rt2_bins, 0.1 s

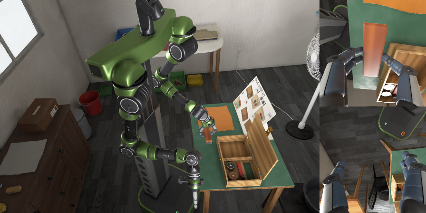R 351 -219 949, 0 0 -100, -50 87 0, 126, tips 0 -75 146, 12 74 147, -12 74 147. L 232 237 894, 0 -2 -100, 83 55 -1, 38, tips 0 27 144, 12 -28 146, -12 -28 146. Base. Camera 617 -752 2151, -45 58 -67, 84 53 -11

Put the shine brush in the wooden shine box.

0 128 128 128 128 128 128 0 128 128 128 128 128 128 128 128 128 146 121 132 129 128 127 208 128 128 128 128 128 128 128 128 128 128 128 128
